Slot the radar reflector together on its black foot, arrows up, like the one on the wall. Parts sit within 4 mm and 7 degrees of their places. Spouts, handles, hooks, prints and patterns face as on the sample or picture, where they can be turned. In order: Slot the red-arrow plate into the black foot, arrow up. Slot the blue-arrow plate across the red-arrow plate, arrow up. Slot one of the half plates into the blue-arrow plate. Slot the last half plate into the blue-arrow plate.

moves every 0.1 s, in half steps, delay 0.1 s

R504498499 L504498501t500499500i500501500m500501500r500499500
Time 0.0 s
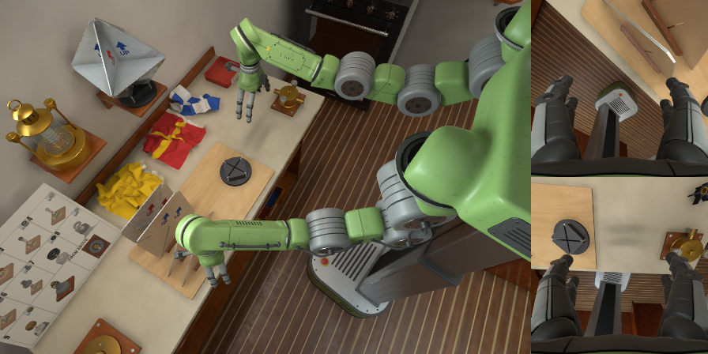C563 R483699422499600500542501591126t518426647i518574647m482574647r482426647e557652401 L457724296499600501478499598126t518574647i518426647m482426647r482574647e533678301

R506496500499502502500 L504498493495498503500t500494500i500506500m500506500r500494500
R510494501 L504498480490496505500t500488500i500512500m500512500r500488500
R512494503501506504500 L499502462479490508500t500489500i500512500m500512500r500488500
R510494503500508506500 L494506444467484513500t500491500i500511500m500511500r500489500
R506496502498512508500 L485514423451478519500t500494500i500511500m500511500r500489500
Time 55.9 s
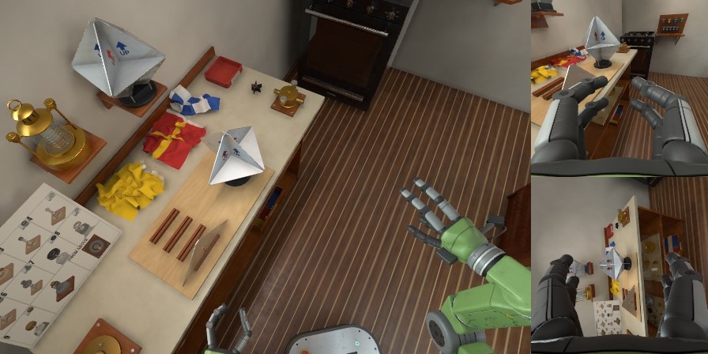C563 R580662310457544579538588472126t518426647i518574647m482574647r482426647e609710248 L471719256515515598599504484033t519525646i518476647m482475647r482525646e535729204

L500508477502496494500
L499502489
hold
hold
hold
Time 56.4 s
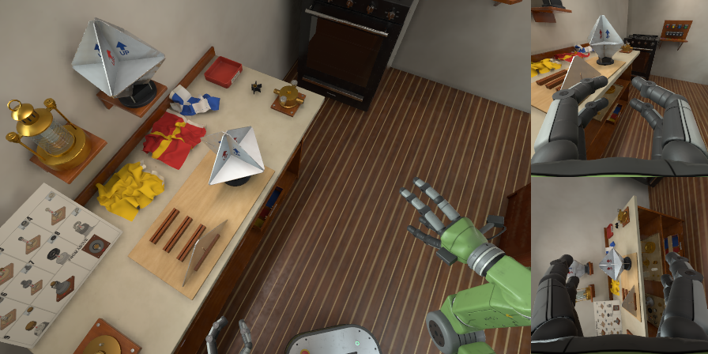C563 R580662310457544579538588472126t518426647i518574647m482574647r482426647e609710248 L471721251512514598599500488033t519525646i518476647m482475647r482525646e537728206

hold
hold
B500506496
B501515488
B502527478
B504538469
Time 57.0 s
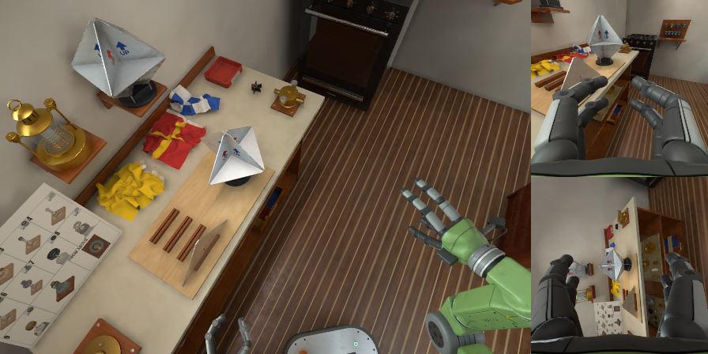C563 R580662309459543580537588471126t518426647i518574647m482574647r482426647e606710246 L469720253515514598599501485033t519525646i518476647m482475647r482525646e532728206

B505548462
B506555456
B506560452
B506563448
B507564447
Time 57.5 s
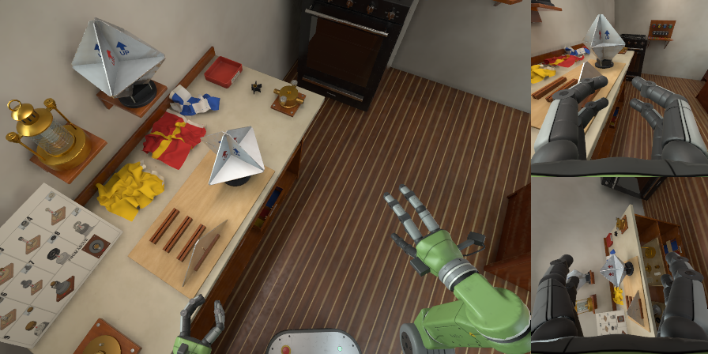C563 R569662305471544585533588466126t518426647i518574647m482574647r482426647e590710240 L452721265529513595596500471033t519525646i518476647m482475647r482525646e512728209

B507563448
R500500500 B507560451
B506554456
B505547461
B503539468
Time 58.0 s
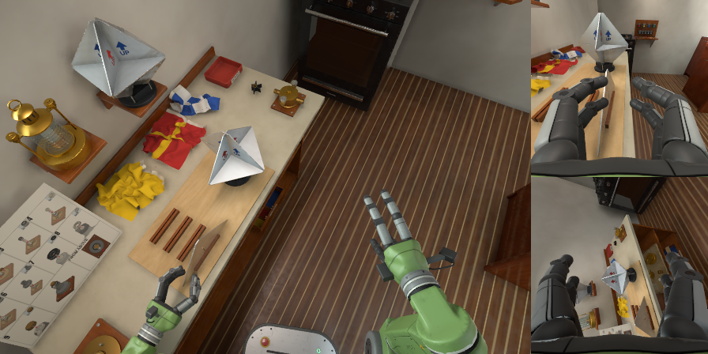C563 R558662302486544589527588461126t518426647i518574647m482574647r482426647e568710234 L435721283545513588589500455033t519525646i518476647m482475647r482525646e485728218

B502529477
B501517486
hold
hold
hold
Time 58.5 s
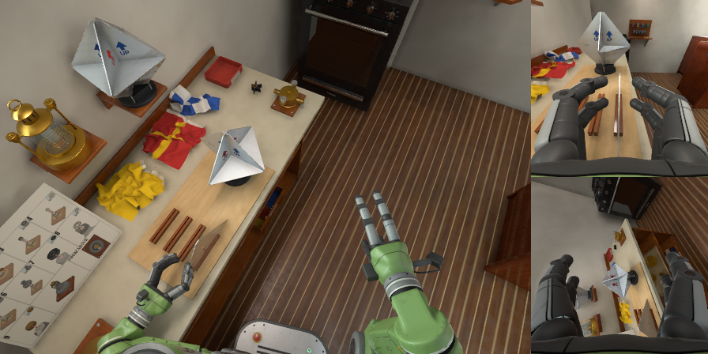C563 R554662301491544590524588459126t518426647i518574647m482574647r482426647e558711233 L431721290550514585586500449033t519525646i518476647m482475647r482525646e474728223

hold
hold
hold
hold
hold
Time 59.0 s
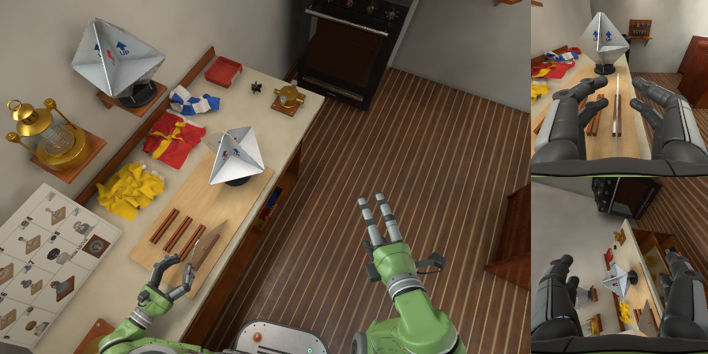C563 R555662301491544589524588459126t518426647i518574647m482574647r482426647e558710233 L431721290550514586586500450033t519525646i518476647m482475647r482525646e474728223

hold
L504508501i500501500m500501500e505484497
L504520507t500496500i500505500m500505500r500496500
L505536512
L506548516t500496500i500505500m500505500
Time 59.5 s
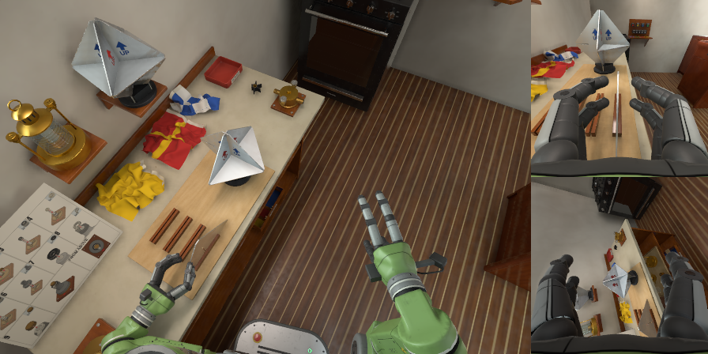C563 R555662301491544590524588459126t518426647i518574647m482574647r482426647e558710232 L432724291550513586586500449029t519523646i518478647m482478647r482523646e475726222

L507550519t500496500i500505500m500505500r500496500
L509550519t500496500i500505500m500505500r500496500
L512548516t500496500i500505500m500505500r500496500
L511544514t500496500i500505500m500505500r500496500
L507534510t500496500i500505500m500505500r500496500
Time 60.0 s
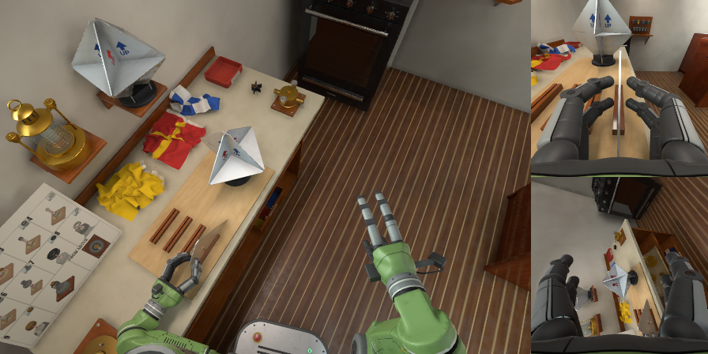C563 R555662301491544590524588459126t518426647i518574647m482574647r482426647e558710232 L434737296550513585586500449016t519517646i518485647m482485647r482517646e476727220

L504522507t500496500i500505500m500505500r500496500
L503510503t500496501i500505500m500505500r500496501
Lt500496501i500505500m500505500r500496501
L501500498t500496500i500505500m500505500r500495500
Lt500494500i500505500m500505500r500494500
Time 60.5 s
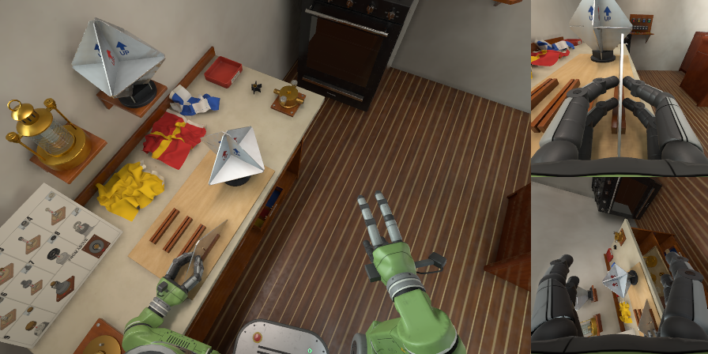C563 R555662301491544590524588459126t518426647i518574647m482574647r482426647e558710232 L435741297550514586586500450003t519510647i518492647m482492647r482512647e477727219

Lt500499500i500501500m500501500r500494500
Lt500498499i500502499m500502499r500497499
L501494498t500486493i500522489m500521489r500481490
L501484498t500474485i500537475m500537475r500467477
L500464500t500468478i500544464m500544464r500458467
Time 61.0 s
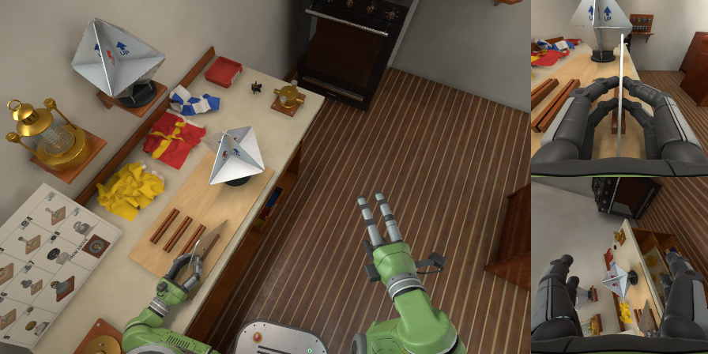C563 R555662301491544590524588459126t518426647i518574647m482574647r482426647e558710232 L435740297550514586586500450000t519508647i518494647m482494647r482507646e477727219

L498444499498500499500i500542465m500543465r500459468
L496428501496500493500m500542466
L490420505491500483500t500470479
L486416511486502475500
L482418511484500470500
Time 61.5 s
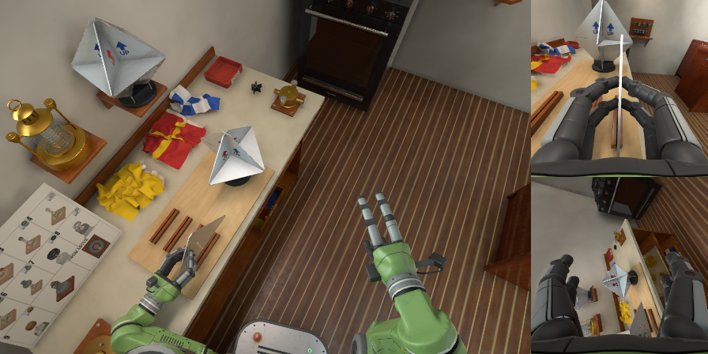C563 R555662301491544590524588459126t518426647i518574647m482574647r482426647e558710232 L434725298551515585586491450000t519507646i518495646m482495646r482507646e475727219

L478426517483500466500
L472436523481500465500
L468450532481500465500
L463460539481500465500
L459468546481500465500
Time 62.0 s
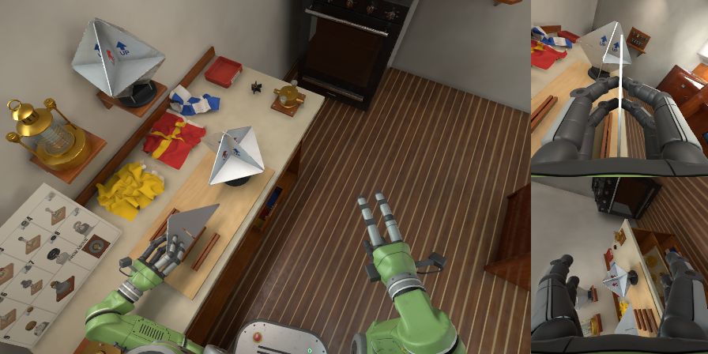C563 R555662301491544590524588459126t518426647i518574647m482574647r482426647e558710232 L427708305555513582578458454000t519507646i518495646m482495646r482507646e461727224

L453476553480498467500
L450484558480498467500
L448488562480498467500
L446492563481498465500
L445496567481498465500
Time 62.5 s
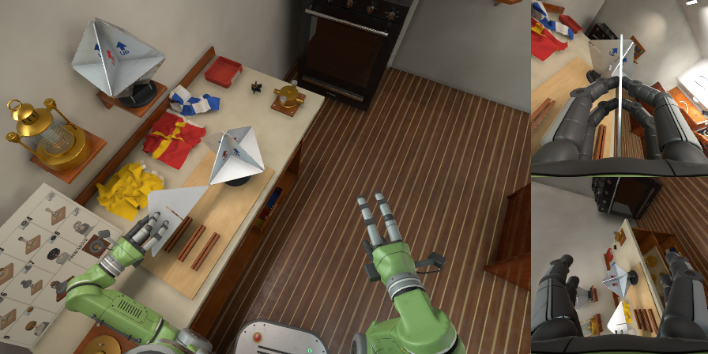C563 R555662301491544589524588459126t518426647i518574647m482574647r482426647e558710232 L415703320559510580561430464000t519507646i518495646m482495646r482507646e442725233

L446500572480498467500
L449502575480498467500
L454502578480498467500
L463500583480496467500
L477498591480496467500
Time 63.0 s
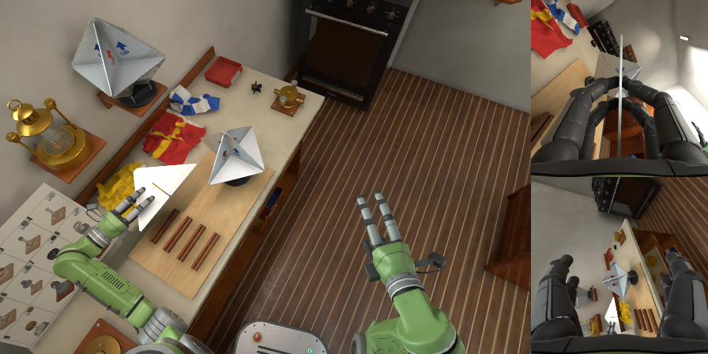C563 R555662301491544589524588459126t518426647i518574647m482574647r482426647e558710232 L402703340562505578536410478000t519507646i518495646m482495646r482507646e426718246

L494496598480498467500
L514494600481498472500
L535492600484498477500
L554492593489498480500
L569490585492496485500
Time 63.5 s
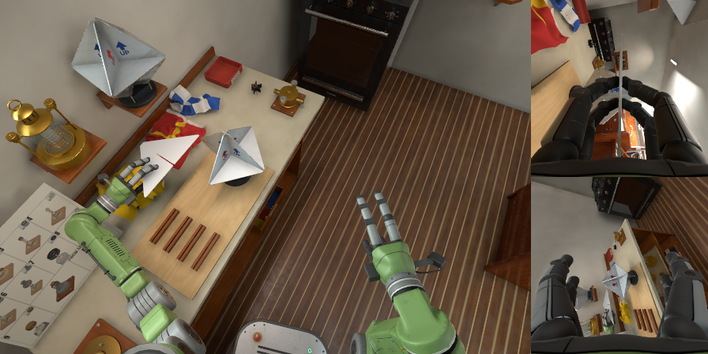C563 R555662301491544589524588459126t518426647i518574647m482574647r482426647e558710232 L404702365563502578512401493000t519507646i518495646m482495646r482507646e419710261

L577490579495496488500
L578488575496498491500
L570490566496498493500
L559492555495498494500
Re500500500 L545494538497498495500e516500523
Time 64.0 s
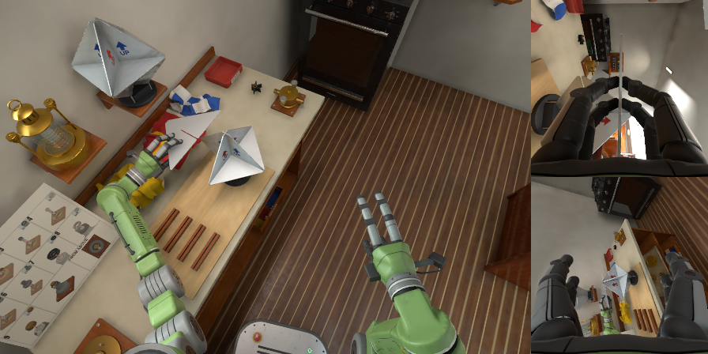C563 R555662301491544589524588459126t518426647i518574647m482574647r482426647e558710232 L422700385562500578502400498000t519507646i518495646m482495646r482507646e425707271

L532496526
L521498514501500498500
L512494508
hold
L504496499
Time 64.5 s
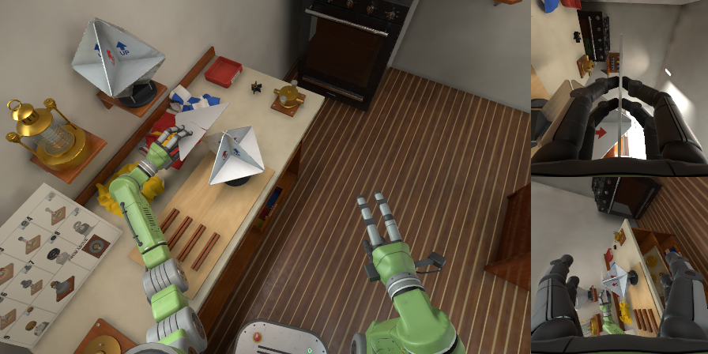C563 R555662301491544589524588459126t518426647i518574647m482574647r482426647e558710232 L428699391562499578499400499000t519507646i518495646m482495646r482507646e427707275

hold
hold
hold
L503506497498498499500
L506516495
L506522495500496500500
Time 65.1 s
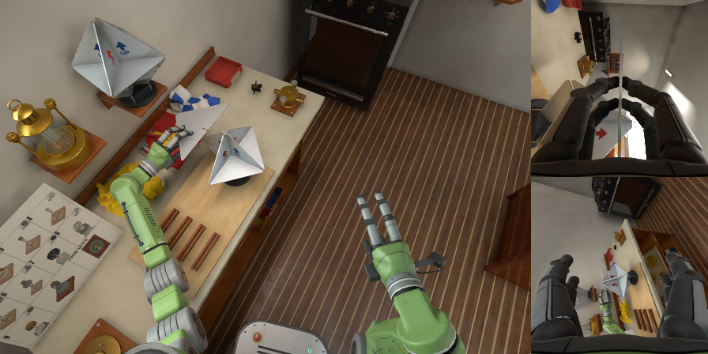C563 R555662301491544589524588459126t518426647i518574647m482574647r482426647e558710232 L428700391562500579499400500000t519507646i518495646m482495646r482507646e427707275

L506520495
L505520497500498500500
L503518497
L501516496
L501510496
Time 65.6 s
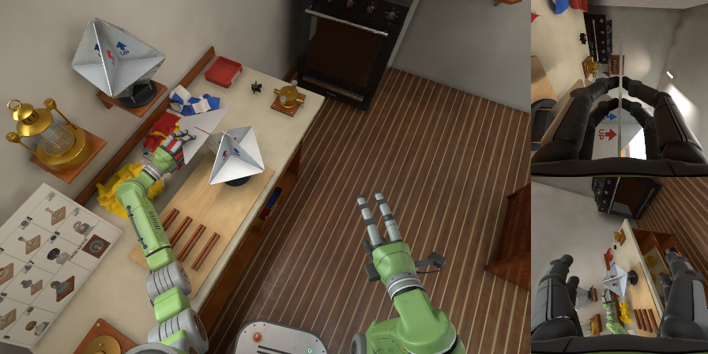C563 R555662301491544589524588459126t518426647i518574647m482574647r482426647e558710232 L429706391560500580499400500000t519507646i518495646m482495646r482507646e429709274

L501504498
L502500499
L503500497
hold
hold
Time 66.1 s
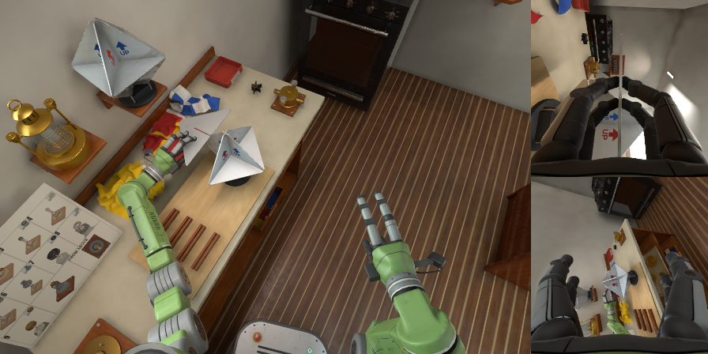C563 R555662301491544589524588459126t518426647i518574647m482574647r482426647e558710232 L429708391560500580499400500000t519507646i518495646m482495646r482507646e429709274

hold
L501508498
L499522498
L499538498501502498500
L501546496
L503546497
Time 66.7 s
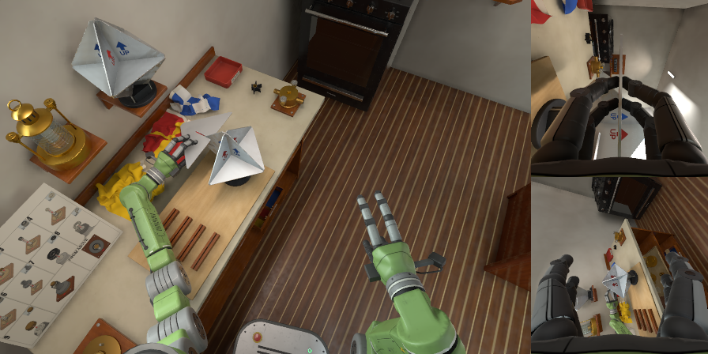C563 R555662301491544589524588459126t518426647i518574647m482574647r482426647e558710232 L429714391561499579499400500000t519507646i518495646m482495646r482507646e428709274

L503540497
L503526497
L506516493t500471480i500543464m500542467
L511504491
L515500490
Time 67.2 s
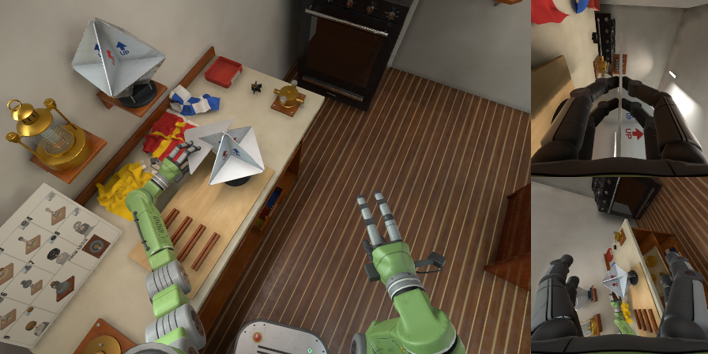C563 R555662301491544589524588459126t518426647i518574647m482574647r482426647e558710232 L429722391561499579499400500000t519507646i518495646m482495646r482507646e428710275

L518496489
L518496487
L524498482
L531496480
L538496476
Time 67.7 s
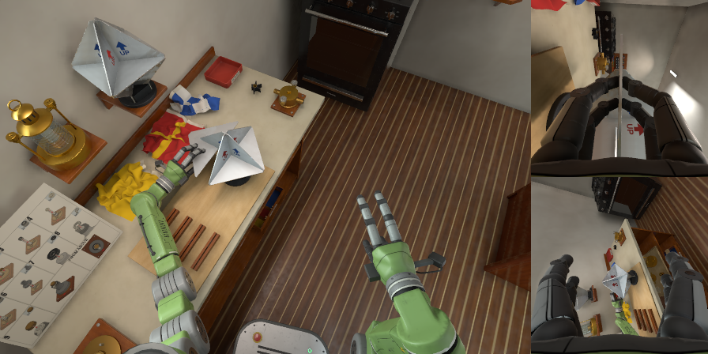C563 R555662301491544589524588459126t518426647i518574647m482574647r482426647e558710232 L434722388561499579499400500000t519507646i518495646m482495646r482507646e431713271

L541496474
L536498477
L528496481
L521498485
L515498490
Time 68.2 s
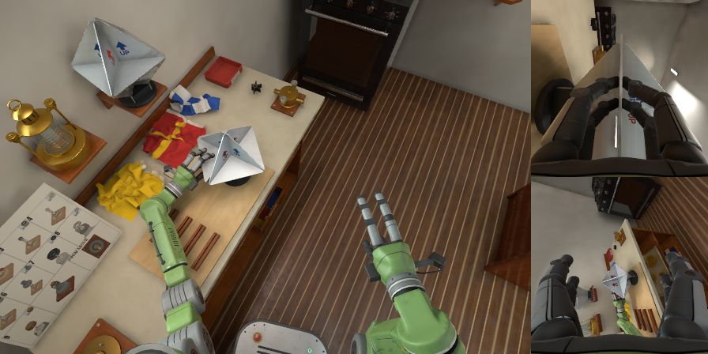C563 R555662301491544589524588459126t518426647i518574647m482574647r482426647e558710232 L443722383561499579499400500000t519507646i518495646m482495646r482507646e437718264

L508498494
L506496495
hold
hold
L501498496
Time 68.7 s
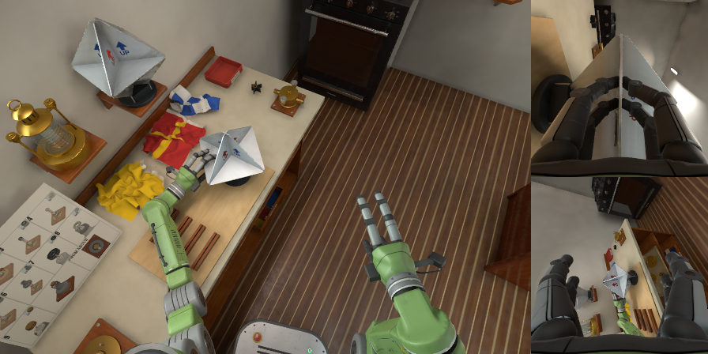C563 R555662301491544589524588459126t518426647i518574647m482574647r482426647e558710232 L444722382561499579499400500000t519507646i518495646m482495646r482507646e438719262

hold
Lt500477486i500535475m500534477r500467478
Lt500492496i500513493m500513494r500488494
Lt500501500i500500501m500499500r500500501
Lt500501500i500499500r500501500
Lt500501500i500499500m500499500r500501500
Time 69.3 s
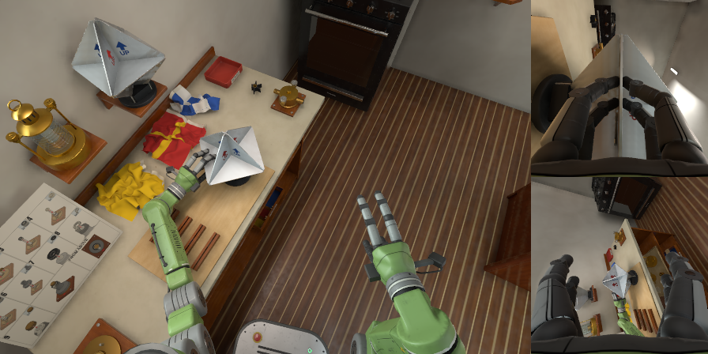C563 R555662301491544589524588459126t518426647i518574647m482574647r482426647e558710232 L444722382561499579499400500000t519509646i518493647m482493647r482508647e438719262

Lt500501499i500499499m500499499r500502499
Lt500505499i500494499m500494499r500505499
Lt500511500i500486499m500487499r500511500
Lt500516501i500480499m500481500r500516501
Lt500518501i500480500m500481501r500518501
